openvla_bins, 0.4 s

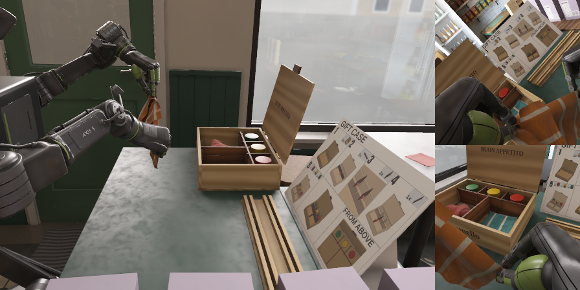R -176 13 945, -11 52 85, 98 -10 19, 0, tips 15 40 126, 17 53 126, 6 45 63, -10 43 56, -22 41 51. L -212 -164 1029, 17 94 28, -93 6 35, 0, tips 13 -42 124, 18 -55 127, 6 -45 63, -10 -43 56, -22 -42 51. Base. Camera 1347, 4 -92 -38

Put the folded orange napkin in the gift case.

107 135 100 101 111 114 0 128 128 128 128 128 128 128 128 128 128 128 128 128 128 128 111 160 137 134 130 144 0 128 128 128 128 128 128 128 128 128 128 128 128 128 128 128 128 128 128
